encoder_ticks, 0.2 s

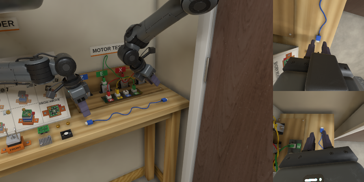R joints 51 60 -95 110 -48 -72 -16, 416 -391 113, 48 -47 -74, -66 -75 5, 27. L joints 1 4 -75 99 21 -83 4, 202 -132 65, 13 -16 -98, -77 -64 1, 27. Torso joints 746. Base. Camera -428 -457 479, 88 16 -44, 16 -99 -2
2625,2736,970,3300,1500,1228,1864,27,2064,2095,1194,3169,2286,1099,2092,27,746,0,0,2048

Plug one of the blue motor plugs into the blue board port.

2597,2682,931,3203,1596,1214,1893,27,2063,2095,1195,3169,2286,1100,2092,27,746,0,0,2048
